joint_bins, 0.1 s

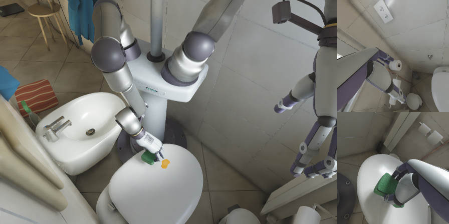R joints -41 91 112 -24 -36 -31, 276 175 517, 1 0 -100, -6 100 0, 48, tips 17 18 137, 25 82 139, 5 82 138, -14 78 134. L joints 18 -7 103 -29 42 16, 380 518 1103, 0 0 -100, -90 -44 0, 106, tips 17 12 136, 28 -115 137, 5 -116 138, -18 -116 134. Camera 652 402 1380, -57 -26 -78, -48 87 6

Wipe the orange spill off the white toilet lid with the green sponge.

128 128 129 120 131 126 79 128 128 128 128 128 128 128 128 128 128 128 128 128 128 128 128 128 128 255 128 128 128 128 128 128 128 128 128 128 128 128
